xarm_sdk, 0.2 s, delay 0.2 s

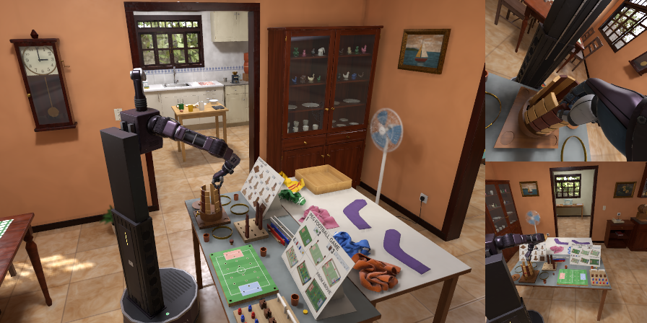R 336 -281 234, -1 0 -100, -60 80 1, 3, tips 14 35 104, 18 51 104, 3 50 103, -9 34 56, -18 33 50. Base. Camera -905 -1555 1127, 70 61 -38, 65 -76 -2
arm.set_servo_cartesian([336.1, -280.7, 234.2, 179.5, -0.5, -143.5])
arm.set_gripper_position(35)
arm.move_thumb(14.4, 34.6, 104.0)
arm.move_index(18.3, 51.4, 104.5)
arm.move_middle(2.7, 49.8, 102.7)
arm.move_ring(-8.6, 33.6, 55.8)
arm.move_little(-18.1, 33.2, 50.3)
base.move(0.0, 0.0, 0.0)

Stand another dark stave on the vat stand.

arm.set_servo_cartesian([336.6, -280.7, 228.0, 179.4, -0.5, -143.4])
arm.set_gripper_position(0)
arm.move_thumb(14.6, 49.2, 98.0)
arm.move_index(17.8, 44.3, 102.1)
arm.move_middle(3.2, 44.6, 100.5)
arm.move_little(-17.8, 32.8, 50.9)
base.move(0.0, -0.1, 0.0)
